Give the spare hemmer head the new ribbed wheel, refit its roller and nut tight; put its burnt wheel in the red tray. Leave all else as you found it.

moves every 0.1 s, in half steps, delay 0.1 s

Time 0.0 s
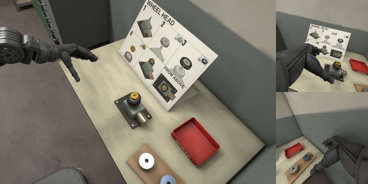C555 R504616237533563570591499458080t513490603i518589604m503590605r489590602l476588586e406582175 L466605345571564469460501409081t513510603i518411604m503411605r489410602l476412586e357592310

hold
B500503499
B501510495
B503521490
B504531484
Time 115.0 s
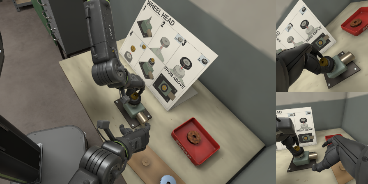C555 R507629307491571570599500513045t512499605i513579605m505536562r491534555l482533550e446595210 L507636341500600499423499436016t512480605i513440606m505463562r492466555l482468550e463555388

L495498502502558501500t502485495i502518494m500500497l500500498
L494498504502608501500t502485495i502518494r500500497e483488580
L493498501499634502500t501484495i503519494m500500497l501500498e474514617
L493496501500646500500r500500498l501499498e465534633
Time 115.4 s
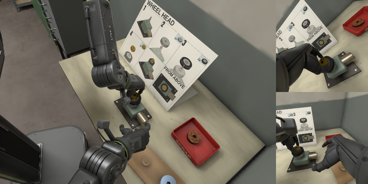C555 R507629308491571570599500513045t512499605i513579605m505536562r491534555l482533550e446595210 L507636341500600500415500447013t514478604i513442605m506463560r492466553l482467548e462552388

L495496502500650500500t498484496i502518495m500500497r500500498
L495496502499640497500r500500498l500500498e465494581
L495498502499618497500
L497498503496598498500t500484495i503519494m500500498r499500498l500500498
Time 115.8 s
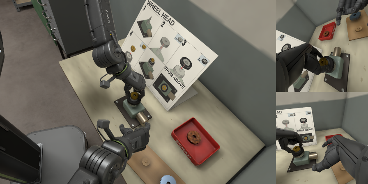C555 R507629308491571570599500513045t512499605i513579605m505536562r491534555l482533550e446595210 L506636341499600501403498524013t513478604i513442605m506463556r492466550l483467546e457555407

L497498503497586501500
L498496504497574501500e504446465
L502496501497564497500t502485496i502519494m500499498r500499499l500499499
L503496499497556497500
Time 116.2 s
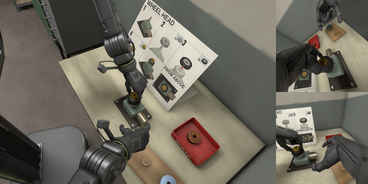C555 R507629308491571570599500513045t512499605i513579605m505536562r491534555l482533550e446595210 L506637341498600501428498570012t511477604i514441605m506463554r491466549l482467544e456547405

L500496500497552497500e487598560
L499496502498552499500
Re500502500 L499498502498552499500t501481494i502516495r500499499l500499499e490602535
L499498502500574500500
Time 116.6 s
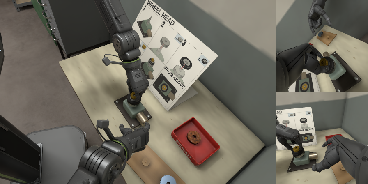C555 R506629308491571570599500513045t512499605i513579605m505536562r491534555l482533550e446595210 L506636341500600501452499588014t513480605i513443605m506462553r492465548l482466543e455557412

L499498502500604500500
L499498502498630499500t499482495r500499500e528576436
L500498500497642501500t498484496i502515496
L498496499496610500500t499493498i501507498
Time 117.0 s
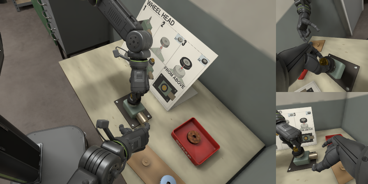C555 R506629308491571570599500513045t512499605i513579605m505536562r491534555l482533550e446595210 L506636341500600502501498600014t515479604i513443605m506462553r492464547l482465543e455572410

L499496497497560501500t500501500i500501500r500501500e520510443
L498498499500488500500t499501500i500499500
L498498499503426499500t498501500i500498500e480474557
L497498503503382499500t498501500i500497500
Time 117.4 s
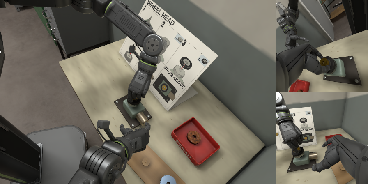C555 R507629308491571570599500513045t512499605i513579605m505536562r491534555l482533550e446595210 L507636341500600500542500591017t517482605i513442605m506462553r492465547l482465543e459576401

L497498503501362498500t499502500i500497500e470422574
L496496500496378498500
L494496498494410499500t499502500m500501503r500500502l500501501
L494496498494438499500t499501500i500499500m500501506r500501503l500502504e500418489
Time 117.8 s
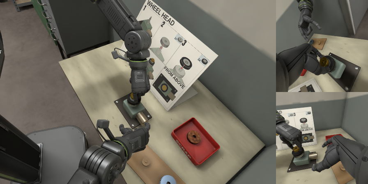C555 R506629308491571570599500513045t512499605i513579605m505536562r491534555l482533550e446595210 L507636341500600503476497597021t515484605i513439605m506462553r492465547l482465543e455565412

L496498500496452498500m500502506r500501506l500501503
L497498501498458499500t499500500m500500505
L497498501501460498500m500500504l501501504e513402425
L495498502500460500500r500500502e510418426
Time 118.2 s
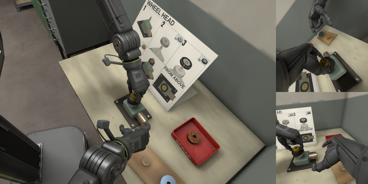C555 R507629308491571570599500513045t512499605i513579605m505536562r491534555l482533550e446595210 L507636341500600500446500584021t514484605i513438605m506464559r492466553l481466546e455552409

L491500501501450503500e502474479
L491500501499426502500r500500502e496552540
L497498503498400499500l500500501e498582551
L507494505498378495500
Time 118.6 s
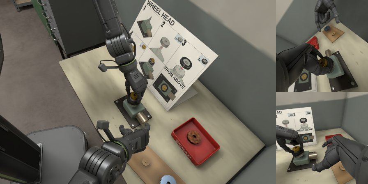C555 R506629307491571570599500513045t512499605i513579605m505536562r491534555l482533550e446595210 L505637340498600501425497566021t513485605i513438605m506464562r492466555l482468549e456545404

L507492503501364494500
L504494500500354496500
L498496499501352498500t499497500i500502500e536530411
L496498500503350499500t499495500i500505500e536492374
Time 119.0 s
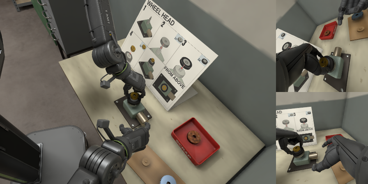C555 R507629308491571570599500513045t512499605i513579605m505536562r491534555l482533550e446595210 L507636341499600500400499501021t513485605i513437605m506464562r492466556l482468550e458557404

L496498500503356499500t500495500i500505500e529468360
L496496500503398497500i500503500e518466388
L496496500503452499500t501493498i501508498m500500499r500500499l500499499e507482444
L495496502503526499500t501486496i502514496m500500497r500500497l501500498
